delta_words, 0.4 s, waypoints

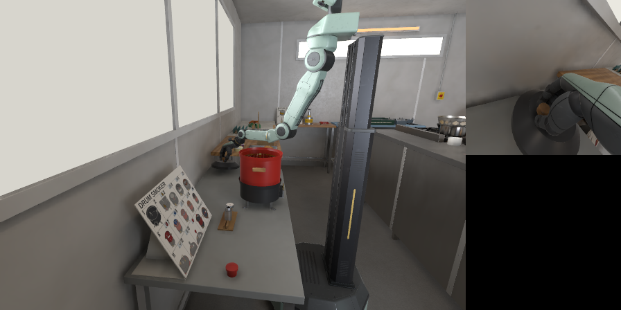R -67 477 1698, -29 96 -7, -52 -9 85, 16, tips 20 40 147, 32 76 150, 7 73 150, -13 52 67. Base. Camera 597, 0 25 97, 100 0 0

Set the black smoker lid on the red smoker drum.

R right 7 up 87 near 123 tipaway 2 ccw 2 tipright 1 close 15t504528489i496482494m500485492r500499501 B500500500
